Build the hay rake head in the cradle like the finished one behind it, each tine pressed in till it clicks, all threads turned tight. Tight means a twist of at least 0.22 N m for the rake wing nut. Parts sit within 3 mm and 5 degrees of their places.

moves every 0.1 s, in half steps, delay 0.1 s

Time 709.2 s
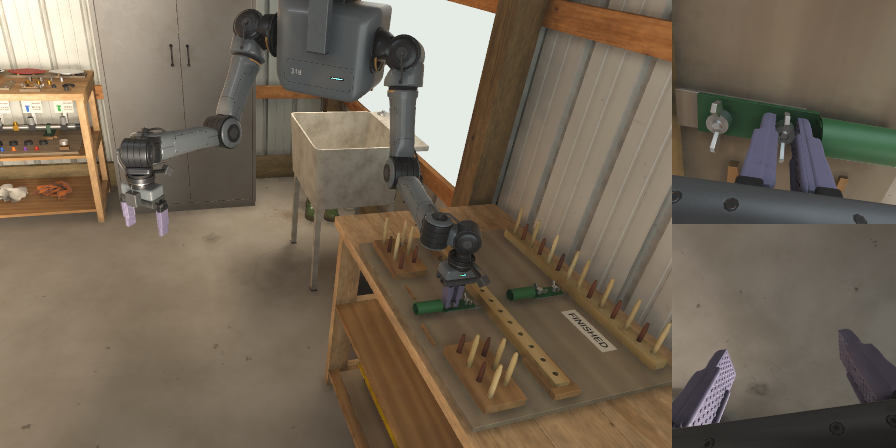C530 R386676527500600500594500466094e421633606 L594708509500600500404500471017e560645582

L500500500500588500500
L501500502500606500500
L501500502500614500500
L501500502500616500500
L501500502500616500500
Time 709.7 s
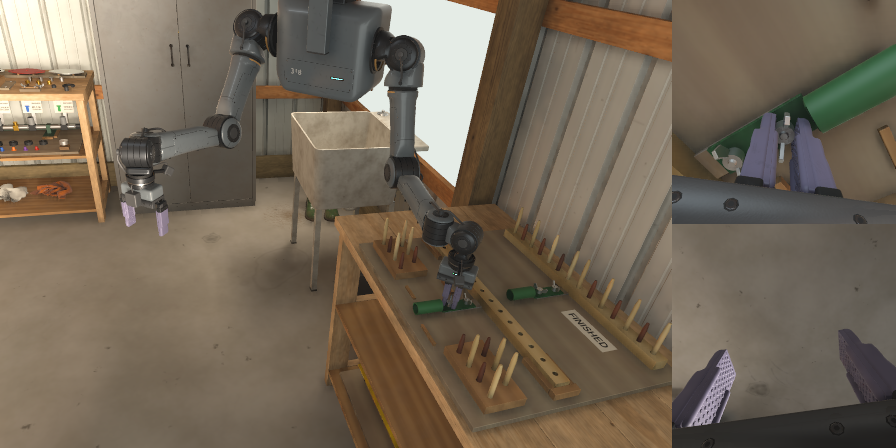C530 R386676527500600500594500466094e421633606 L594708509500600500410500543017e561647588

L500500500500616500500
L500500500500616500500
L501500502500616500500
L501500502500616500500
L501500502500616500500
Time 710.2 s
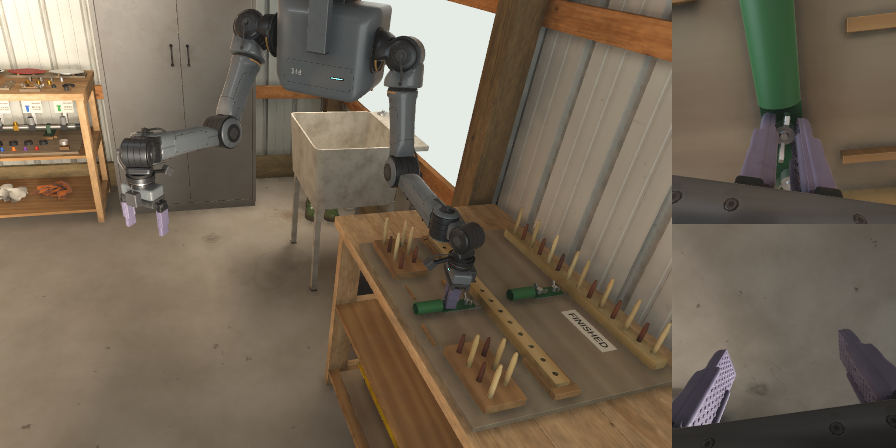C530 R386676527500600500594500466094e421633606 L594708509500600500510500600017e561648593

L500500500500616500500
L500500500500616500500
L500500500500616500500
L502500499500614500500
L500500500500614500500
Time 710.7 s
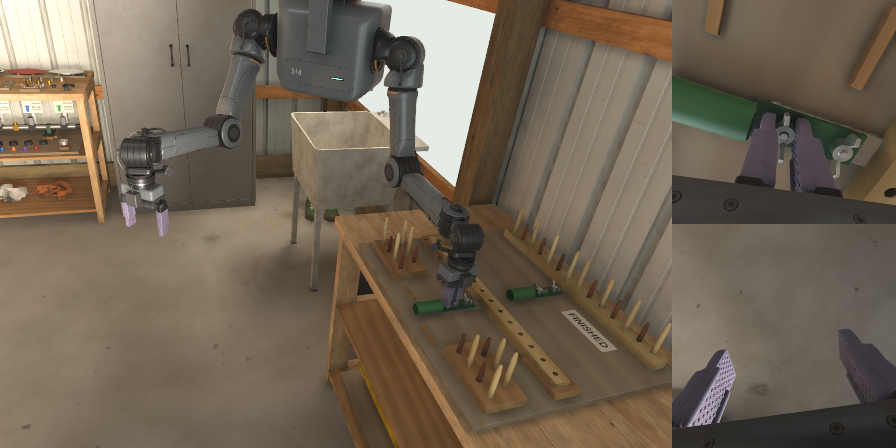C530 R386676527500600500594500466094e421633606 L594708509500600500594500535017e562648593

L500500500500614500500e516494485
L500500500500616500500
L500500500500616500500
L500500500500614500500
L500500500500614500500
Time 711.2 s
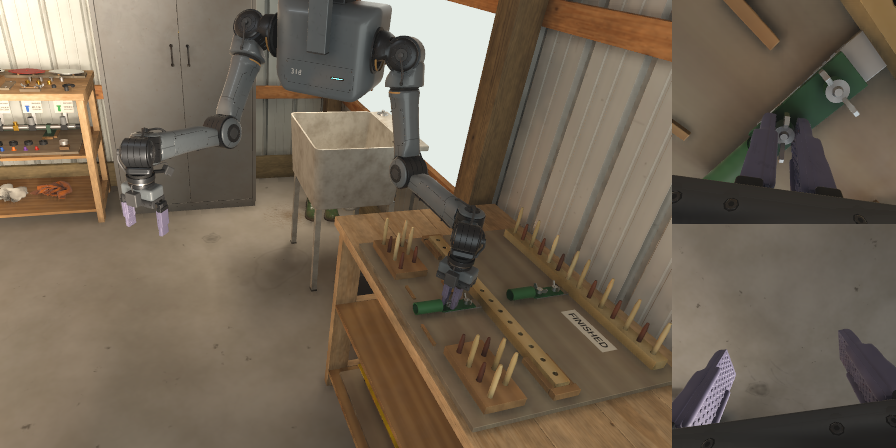C530 R386676527500600500594500466094e421633606 L594708509500600500573500432017e566647589

L500500500500614500500
L500500500500614500500e523490488
L500500500500616500500e510496496
L501500502500616500500e502500499
L501500502500616500500e502500499
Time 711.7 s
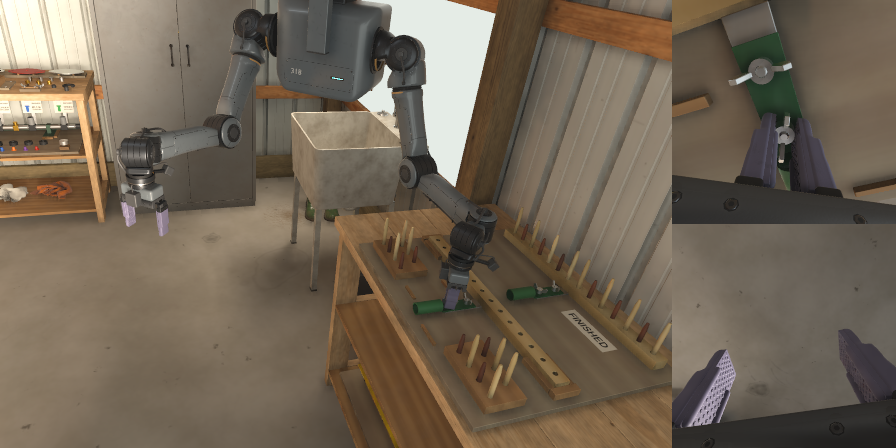C530 R386676527500600500594500466094e421633606 L594709509500600500471500404017e572644586

L501500502500614500500e500500500
L501500502500614500500e498502501
L501500502499612498500e501500502
L501500502499596498500e506498498
L501500502500574500500e505498497
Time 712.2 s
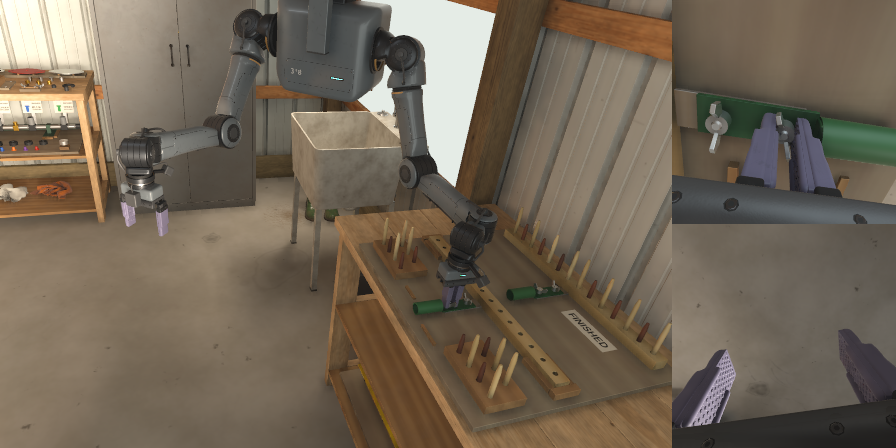C530 R386676527500600500594500466094e421633606 L594709509500600500402500481016e573644586

L501500502500544500500
L501500502500518500500
hold
hold
L501500502502504499510
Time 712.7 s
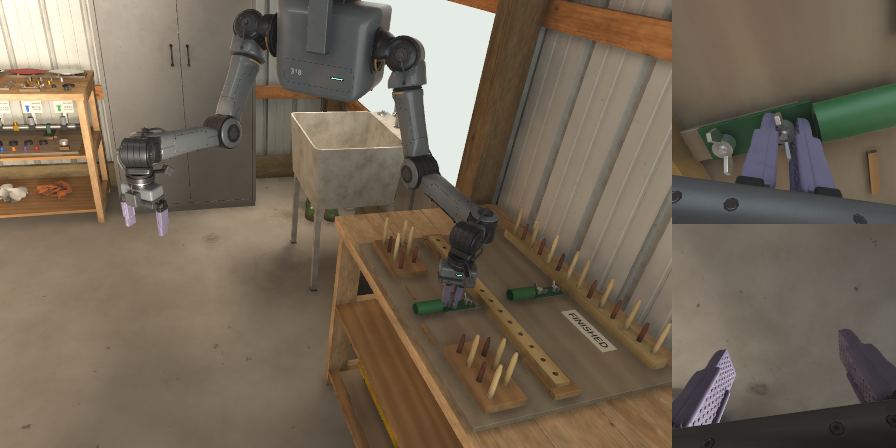C530 R386676527500600500594500466094e421633606 L594709509500600500401500515016e573644585

L501500502502504499505
hold
hold
hold
hold
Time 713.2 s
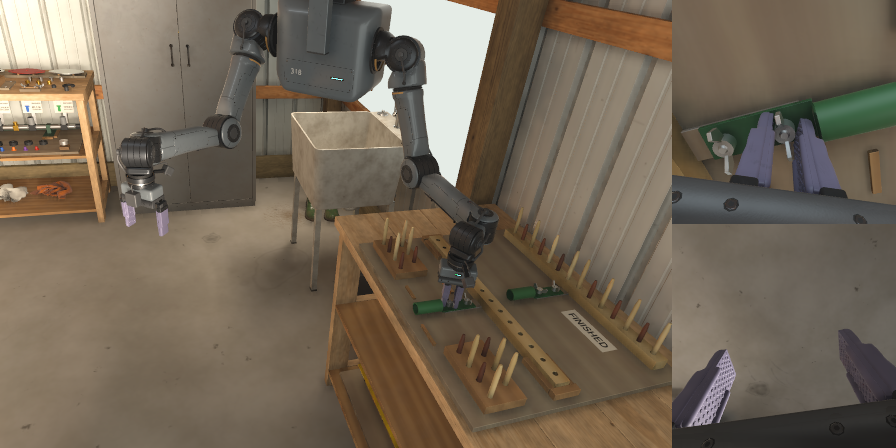C530 R386676527500600500594500466094e421633606 L594709510500600500401500516021e574644585

L500486496e481502496
L500464496e451504486
L500460500498482501500
L499474503500448500500
L499484503502420499500
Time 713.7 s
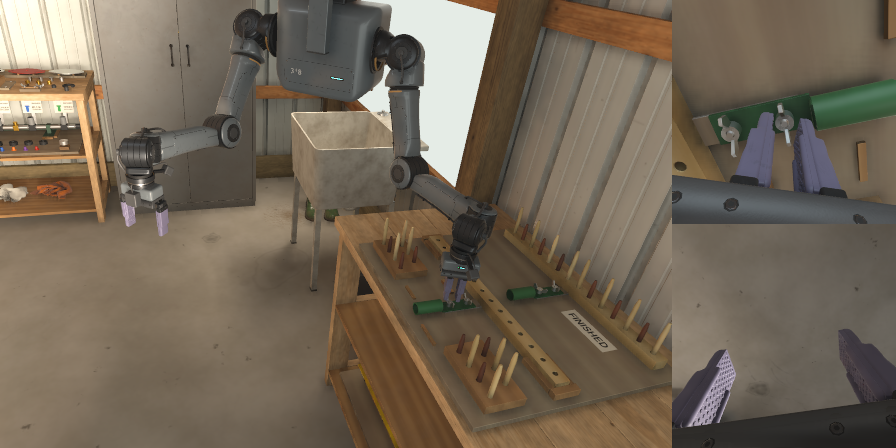C530 R386676527500600500594500466094e421633606 L594702509500600499400500505021e565644583

L500486500500402500500
L500488500500404500500
L500490500500418500500
L499492498500444500500
L500498500500476500500
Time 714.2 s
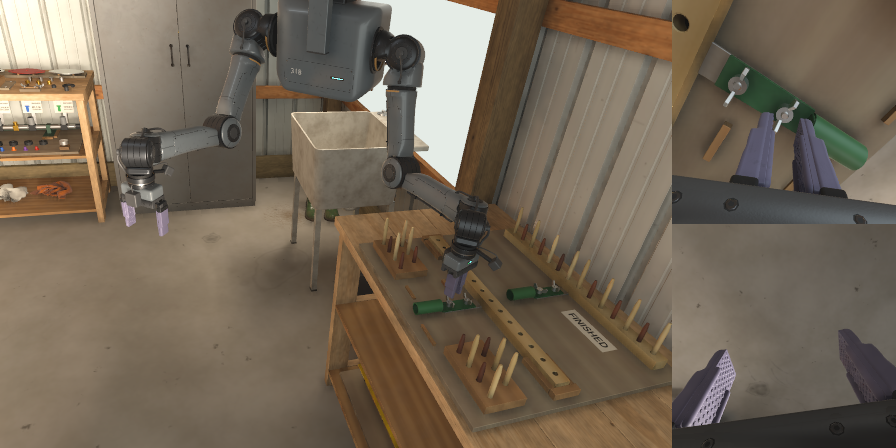C530 R386676527500600500594500466094e421633606 L594699509500600500428500430021e560646586

hold
hold
hold
B499501497
B497503488
B493506476
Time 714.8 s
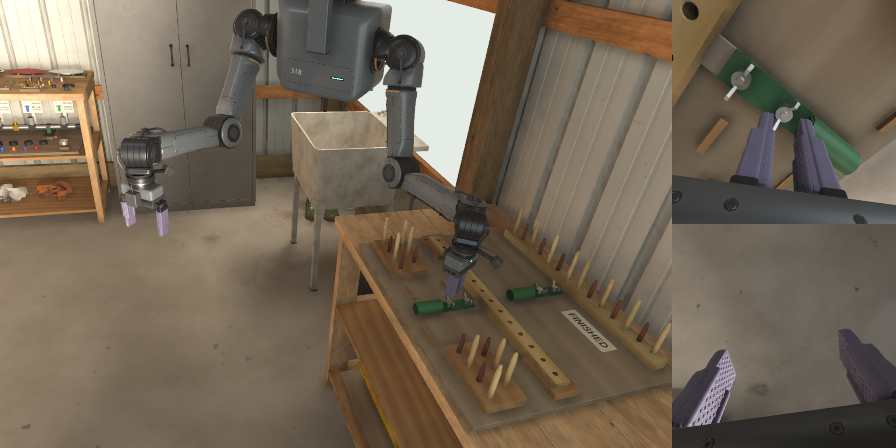C530 R385676528500600500594500465094e421633607 L594698509500600500432500427021e559646587

B490509463
B487512452
B485514442
B483516435
B482517430
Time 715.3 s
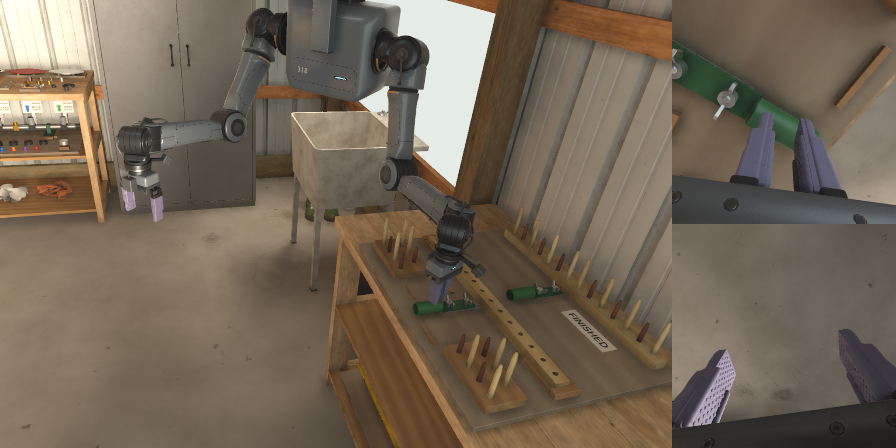C530 R376676550500600500587500451094e423633622 L579698499500600500421500438021e557646581

B481518427
B481519426
B482518428
B483517432
B484515438
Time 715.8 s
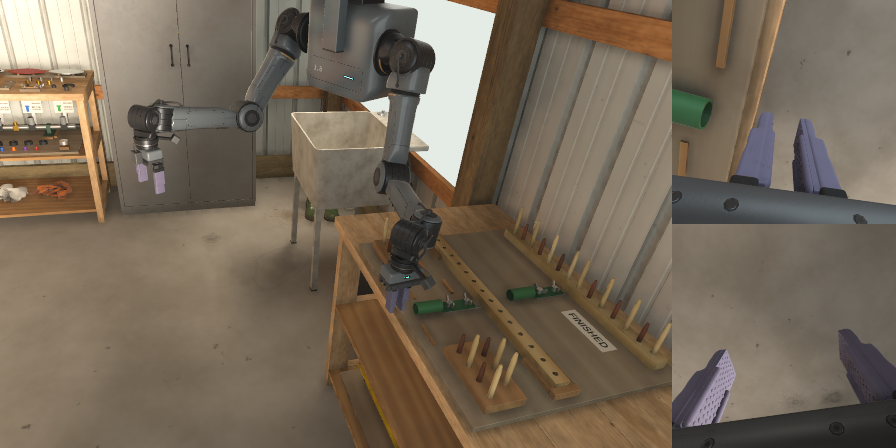C530 R368676593500600500570500429094e434633650 L550699488500600500407500462021e551646573

B486513446
B489511456
B492508467
B495505479
hold
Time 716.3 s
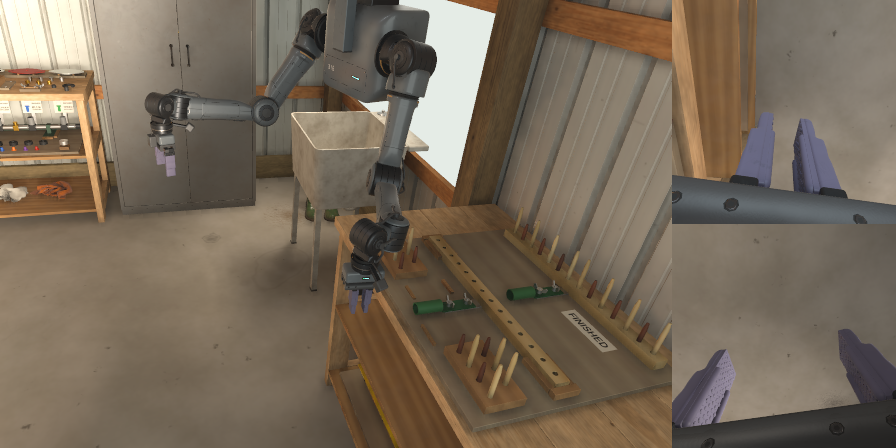C530 R370676623500600500555500417094e445633666 L528699485500600500402500481021e545646568

hold
hold
hold
hold
L510498495500488500505
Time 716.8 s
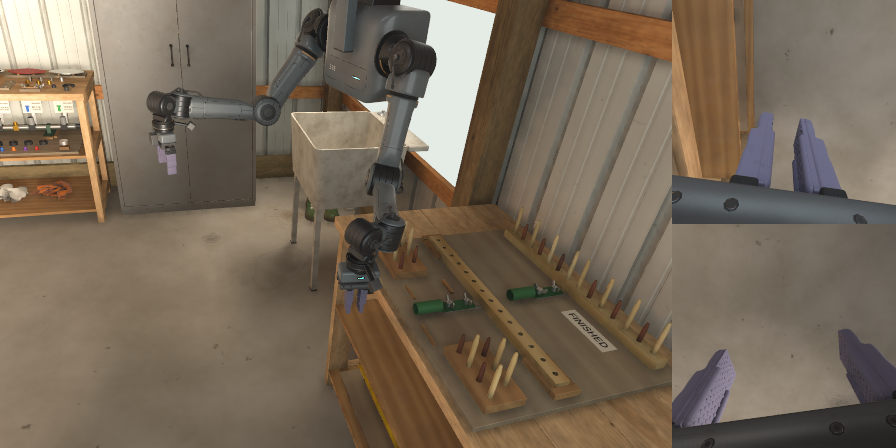C530 R370676625500600500554500416094e446633667 L526699485500600500402500482021e545646568

L522494491502472501500
L540488483504452501500
L553484477506434502500
L561482474506424502500
L564482472504422501500
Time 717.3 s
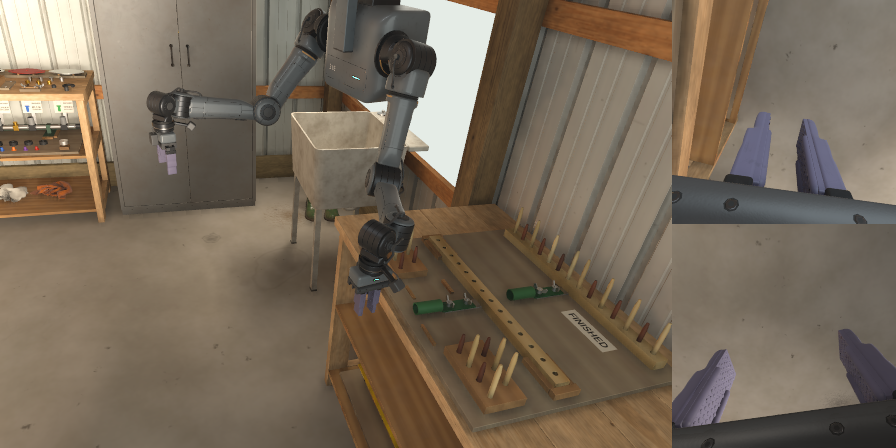C530 R370676625500600500554500416094e446633667 L534696482498600503414500449026e545646566

L564484472503422503500
L562484472502420505500
L562482472502420505500
L562482472502422505500
L564482471500422504500
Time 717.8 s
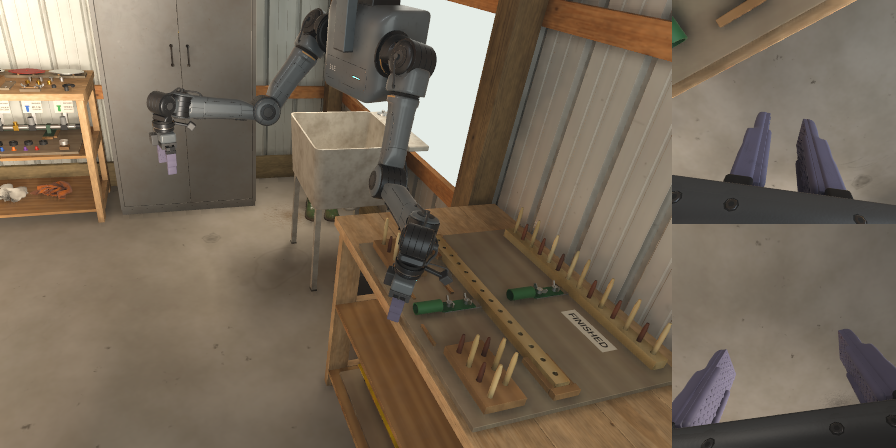C530 R370676625500600500554500416094e446633667 L552691474491600502474500403026e548644561

L564482471499422504500
L562482470498422506500
L562482470498420506500
L565482469497420503500
L567484469497422503500
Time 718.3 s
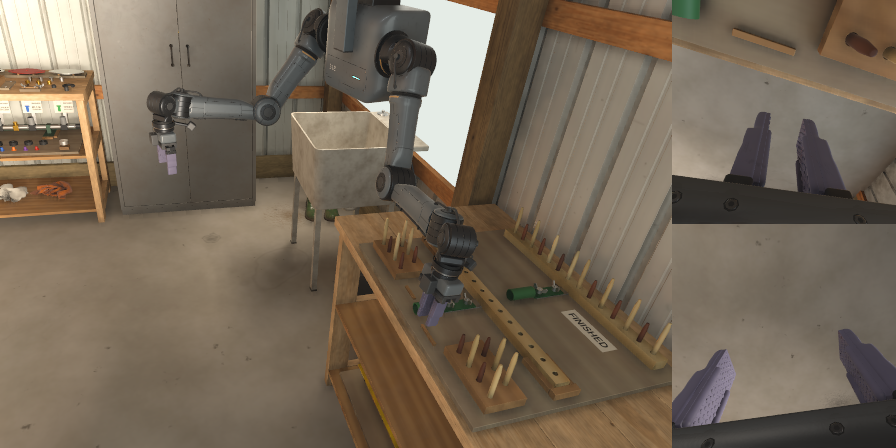C530 R370676625500600500554500416094e446633667 L569686466487599493549500413026e553643557

L565482469496422505500
L565482469495422502500
L568482467494422500500
L569482470494422500500
L568482472493420502500
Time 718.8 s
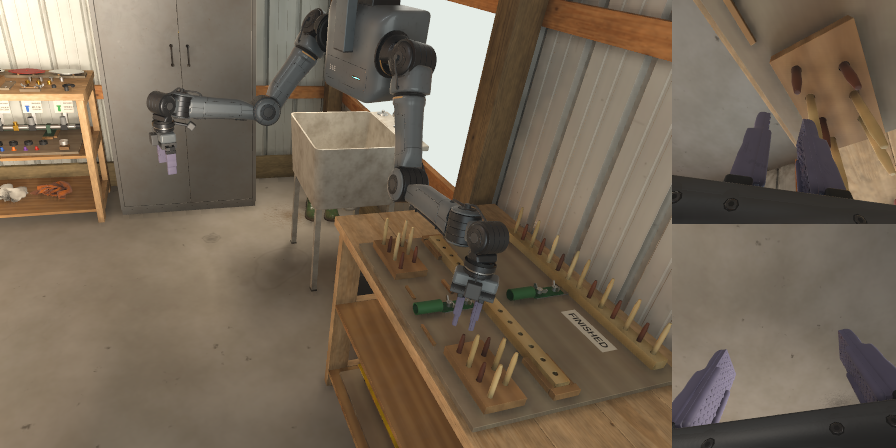C530 R370676625500600500554500416094e446633667 L588682458494598481596500471026e561640552

L568482472494422500500
L563484474496430499500
L553488477496438499500
L537500486496458499500
L519512494498478499500
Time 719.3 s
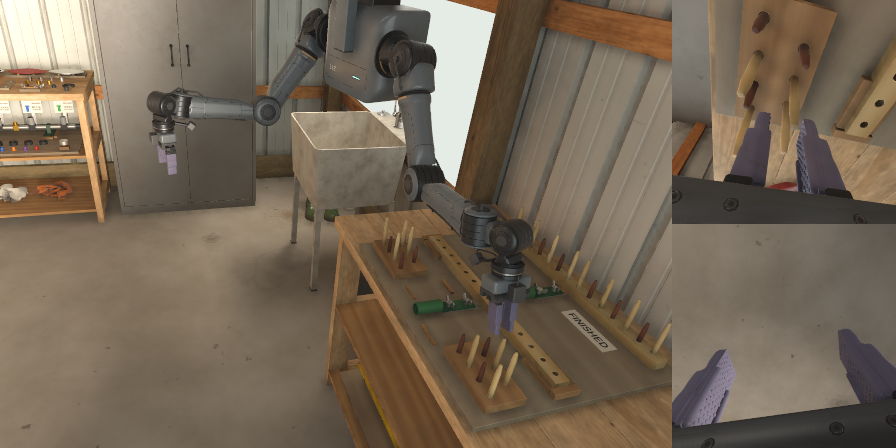C530 R370676625500600500554500416094e446633667 L606677450510597477592500540026e570635546

L507512498500490500500
hold
hold
hold
hold
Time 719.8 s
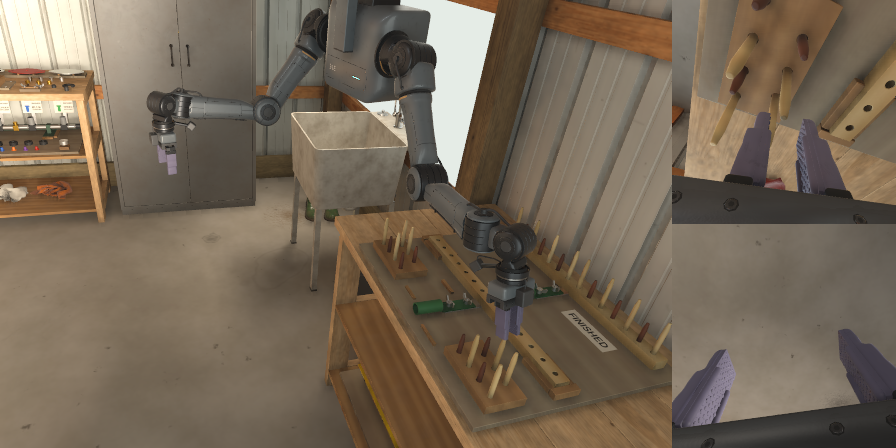C530 R370676625500600500554500416094e446633667 L609679449512597478587500550026e571634544

hold
L498500499
hold
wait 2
L499516502
L497532501
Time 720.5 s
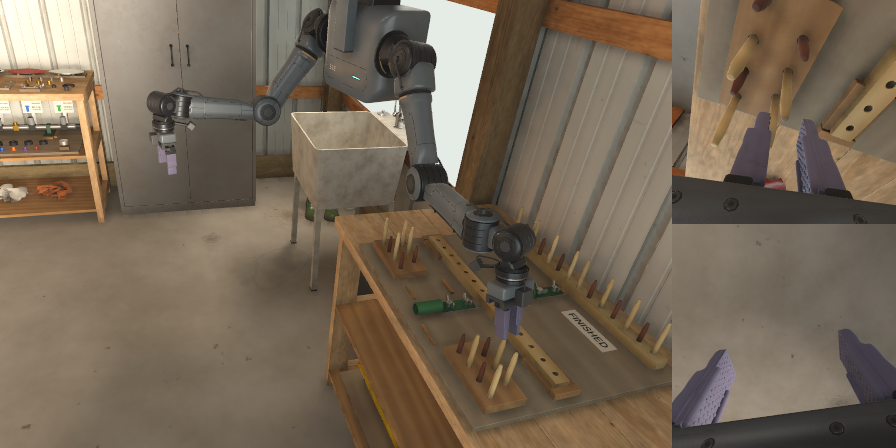C530 R370676625500600500554500416094e446633667 L609679449512597478587500549026e571634544

L497550501
L500558500
L500550500
L500532500498500499474
L498516499
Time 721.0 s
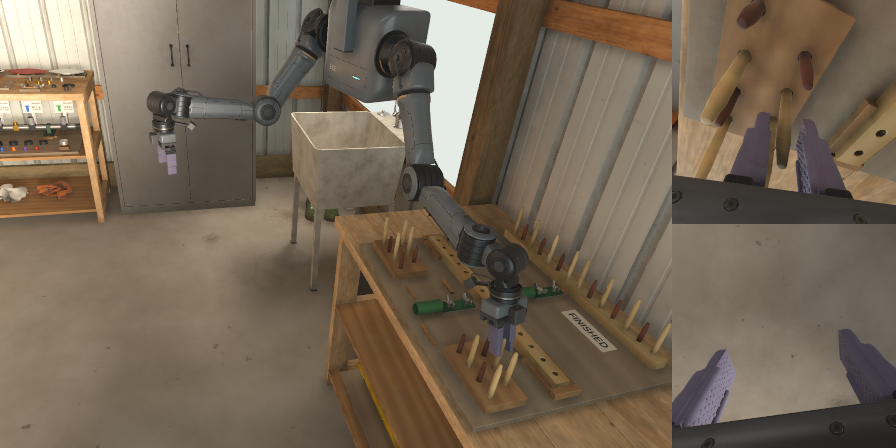C530 R370676625500600500554500416094e446633667 L608692450512597478587500549026e568634544

hold
hold
hold
hold
L500496500
L500480500
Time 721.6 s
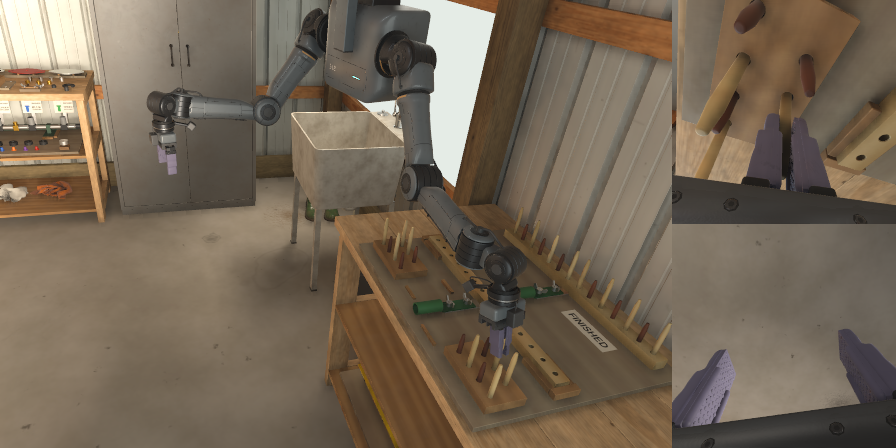C530 R370676625500600500554500416094e446633667 L608693449513597477587500549011e567635544

L502460501
L504440500
L514430503
L541448509
L570478513
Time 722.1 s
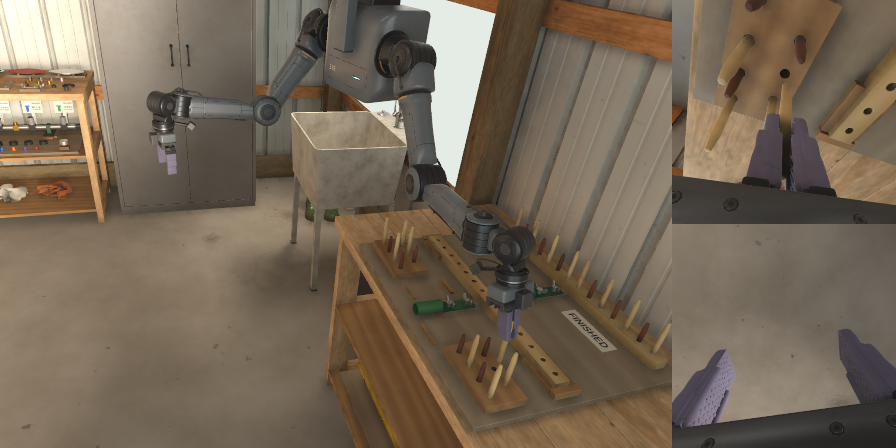C530 R370676625500600500554500416094e446633667 L611679450513596477587500549011e570635545

L597498504
L610508490
L609508483501500498500
L594510484
L562516489
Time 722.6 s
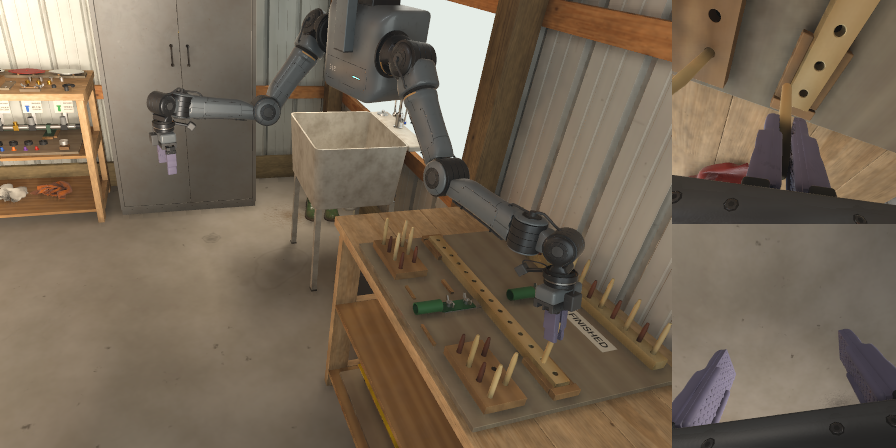C530 R370676625500600500554500416094e446633667 L638680449512597478587500549011e581626538

L532522495
L511520500
L502512501
hold
hold
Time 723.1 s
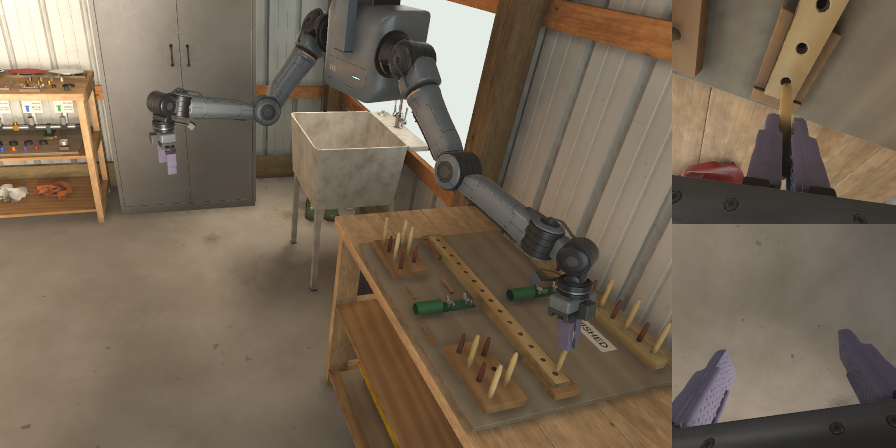C530 R370676625500600500554500416094e446633667 L644684448513597478587500549011e586619534

hold
L498504499
L496508499
L498514499
L500518500
L500524500
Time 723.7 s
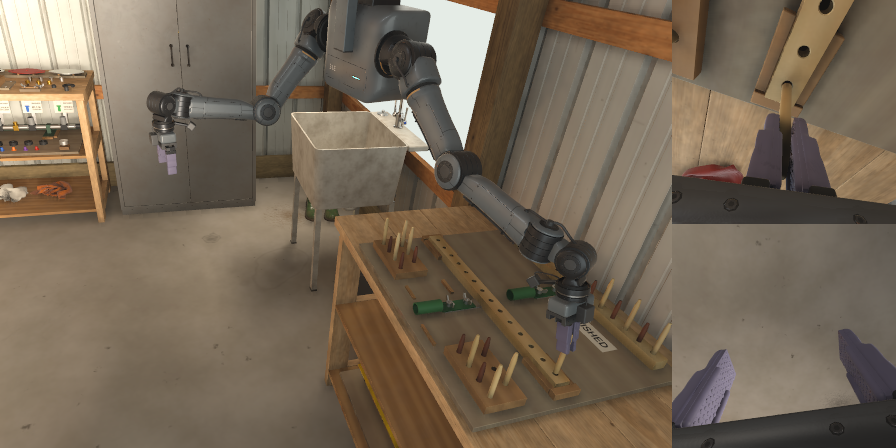C530 R370676625500600500554500416094e446633667 L644687448513597478587500549011e586619534

L500528500
L499532502
L499530504
L496522505
L495520507
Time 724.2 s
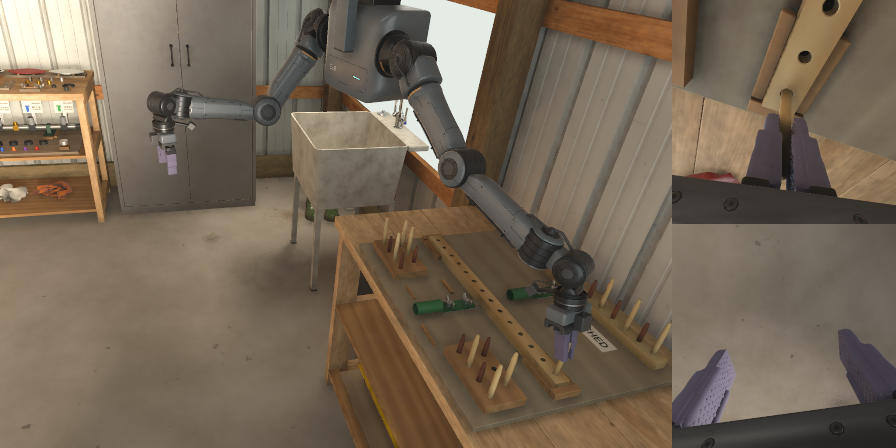C530 R370676625500600500554500416094e446633667 L644692447513597477587500549011e588616533

L496506505
L497492503
L497488503
hold
hold
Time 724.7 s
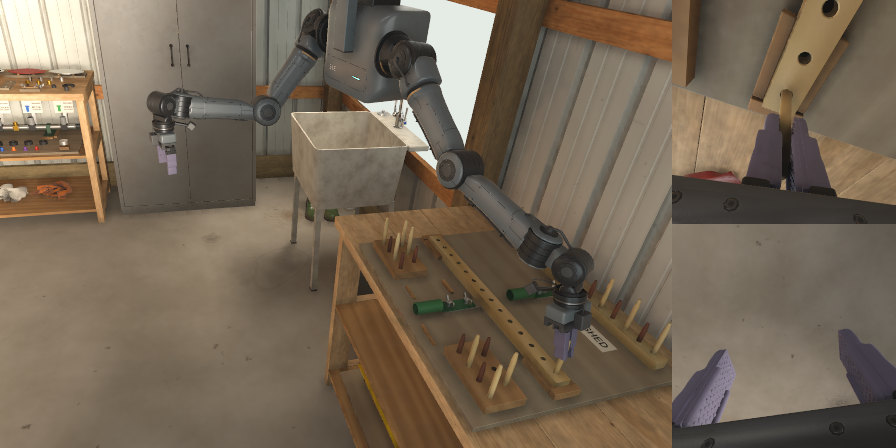C530 R370676625500600500554500416094e446633667 L644690448514596477587499549011e587618533

hold
L500502500
L499508502499500502515
hold
hold
hold
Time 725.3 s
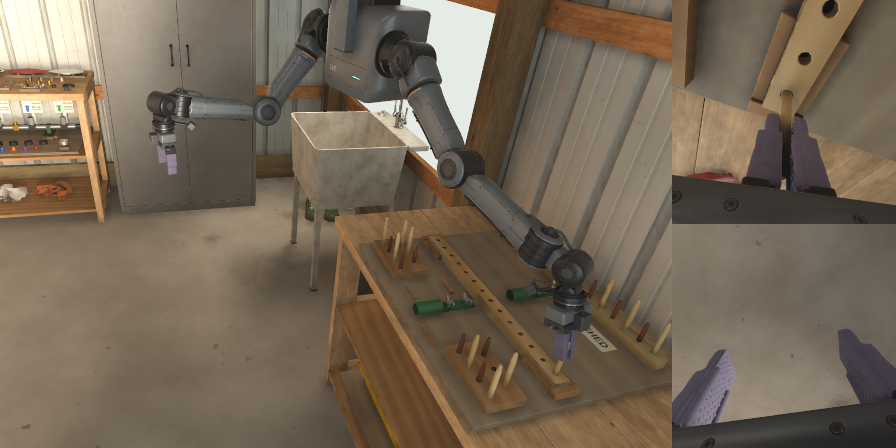C530 R370676625500600500554500416094e446633667 L644691448513597477587500549017e587617533

L500498500
L501484498
L500466500
L500446500
L497436501
